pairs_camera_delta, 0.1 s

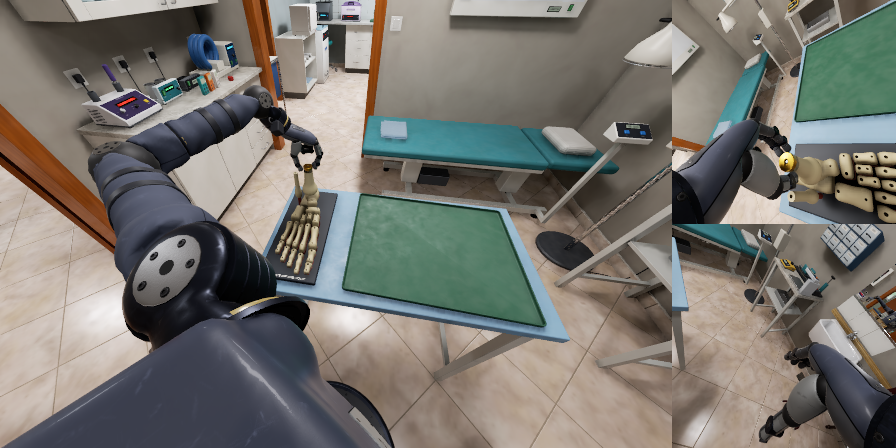R 570 391 59, 0 67 74, 87 -37 33, 96, tips 15 -12 123, 21 106 124, 4 106 125, -13 107 122, -28 104 102. L -91 -185 712, -1 68 73, -92 28 -27, 30, tips 16 -24 124, 23 -70 125, 6 -70 125, -10 -40 66, -21 -39 59. Base. Head 51 48. Camera 592, 0 -67 -74

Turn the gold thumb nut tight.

R: position x=+0 y=+0 z=+1 rotation rx=+0.0 ry=-0.1 rz=-0.1 thumb thumb_x=+0 thumb_y=+0 thumb_z=+0 | L: position x=+1 y=+0 z=+0 rotation rx=+0.5 ry=-14.8 rz=-16.9 grip=+1 thumb thumb_x=+0 thumb_y=-1 thumb_z=+0 middle middle_x=+0 middle_y=+0 middle_z=+0 ring ring_x=+0 ring_y=+0 ring_z=+0 little little_x=+0 little_y=+0 little_z=+0 | head pan=-0.1 tilt=+0.0
